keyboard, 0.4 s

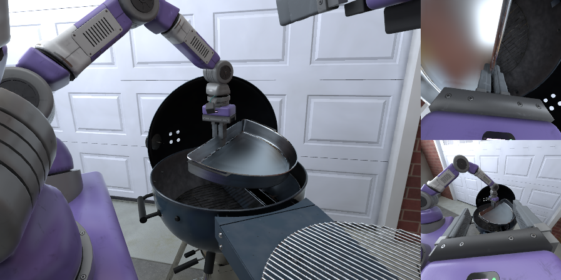R 130 -48 328, -26 9 96, 94 -20 27, 94. L 22 286 850, 1 100 1, -88 0 47, 8. Camera 1050, -1 31 95, 100 3 0

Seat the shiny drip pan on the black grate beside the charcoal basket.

L> d3 r1 w3 e22 x8
